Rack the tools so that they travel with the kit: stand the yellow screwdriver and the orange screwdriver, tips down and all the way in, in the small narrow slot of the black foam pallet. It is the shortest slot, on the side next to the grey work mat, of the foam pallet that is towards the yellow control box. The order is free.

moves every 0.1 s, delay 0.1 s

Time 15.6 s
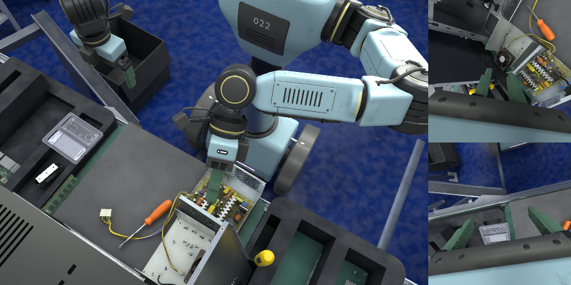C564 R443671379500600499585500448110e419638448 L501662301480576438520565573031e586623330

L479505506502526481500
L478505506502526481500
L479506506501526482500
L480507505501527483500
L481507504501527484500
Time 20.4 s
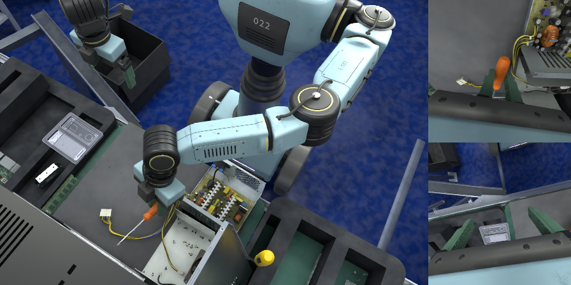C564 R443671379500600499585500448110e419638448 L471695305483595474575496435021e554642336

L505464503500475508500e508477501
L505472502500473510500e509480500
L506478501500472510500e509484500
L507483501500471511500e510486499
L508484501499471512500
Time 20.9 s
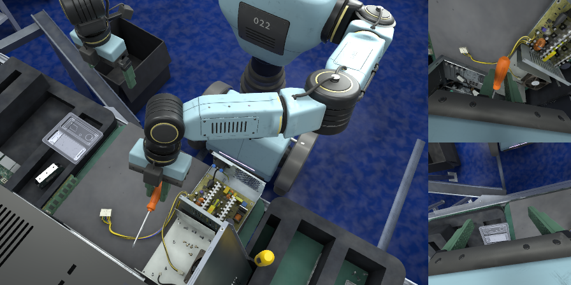C564 R443671379500600499585500448110e419638448 L474679307482593467595508471021e557634336

L510485501499472513500
L511485501499473513500
L513486502499473514500
L514486502498473514500
L516487501498473515500
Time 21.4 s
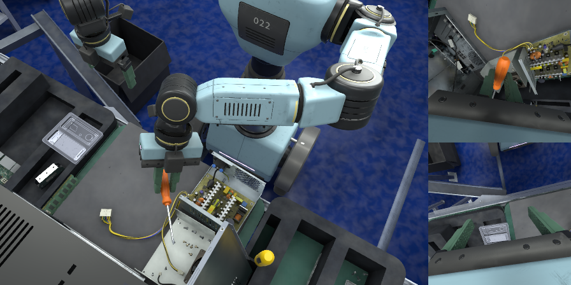C564 R443672379500600499585500448110e419638448 L479671307480587455592532521021e565627334

L517487500499473516500
L519487500499474517500
L519488501498475517500
L520490500498475518500
L522490499498475519500
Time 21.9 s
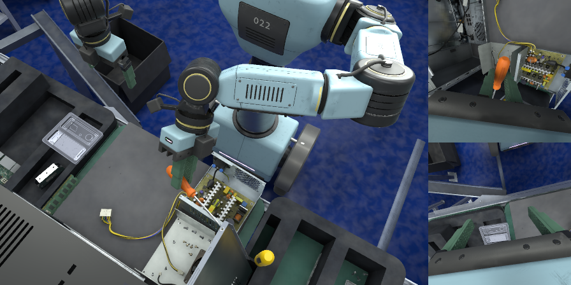C564 R443671379500600499585500448110e419638448 L489664308479580443559556558021e575622333

L523490499497476520500
L523491499497477520500
L523492497497478521500
L523493496497479522500
L525493496497479523500
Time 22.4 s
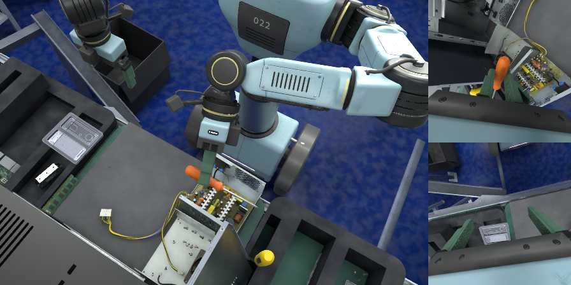C564 R443672379500600499585500448110e419638448 L502659306479568429500572569021e588621330

L525494495498479524500e522501498
L525495493497480524500
L525496492497482524500
L524497491497483525500
L524498490497483526500
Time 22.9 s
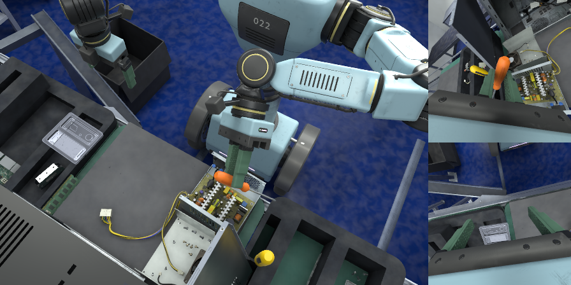C564 R443672379500600499585500448110e419638448 L514656304479556420451565558021e598622329

L524499489496484526500
L523500487496485526500
L523500485496486527500
L522501484496487527500
L520501485496489524500
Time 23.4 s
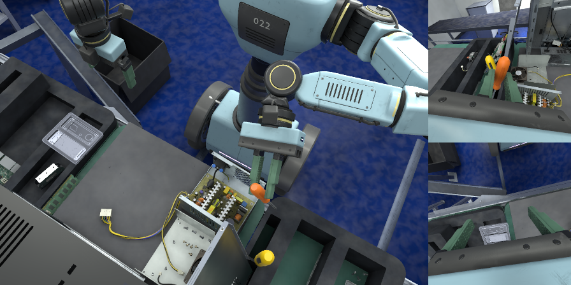C564 R443671379500600499585500448110e419638448 L527656297479540411412532535021e611631326

L517501487497491521500
L512501490497494515500e513509500
L507501494498496510500e507505500
L503500497e502500501
Le501501500
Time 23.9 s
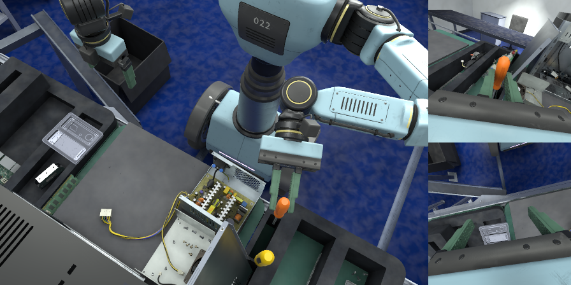C564 R443671379500600499586500448110e419638448 L535656291481528406402500520021e618638326

hold
L500500500500500500500
L500501500
L500503501
L500507501
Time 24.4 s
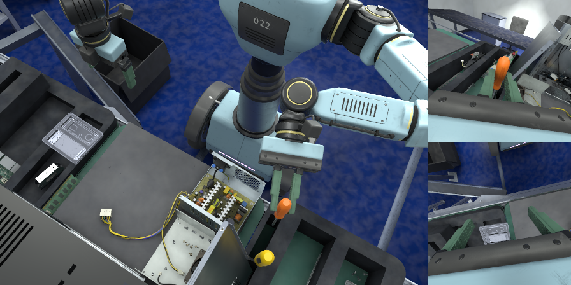C564 R443671379500600499585500448110e419638448 L535657290481528406402500520021e618638326

L501514502500500501500
L502521503499500501500
L503527504498500502500e498511498
L503531506497500502500
L502530506497500502500e496512497
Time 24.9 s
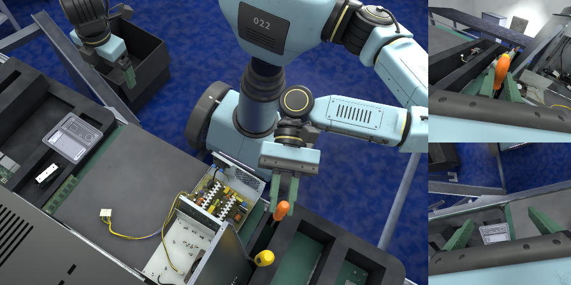C564 R443672379500600499585500448110e419638448 L536667292481525405402498520021e618644324

L502527505497500502500e491495499
L501520503e488481501
L501511502498500501500e488478502
Le494488501
L501502500
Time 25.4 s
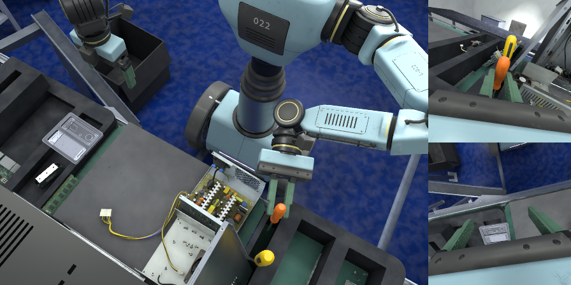C564 R443671379500600499586500448110e419638448 L537678294480520404402497520021e614638325

hold
hold
hold
L500501500
L500503500e499497500
L500506500e497495500
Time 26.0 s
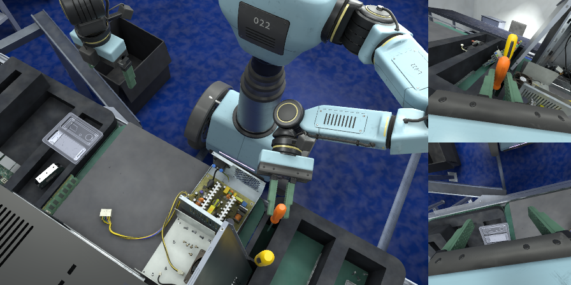C564 R443672379500600499585500448110e419638448 L537679294480521404402497519021e613638324

L500508500e495493500
L500509500e493492500
L500508500e491491501
L500508500e491492501
L500505500e496495500
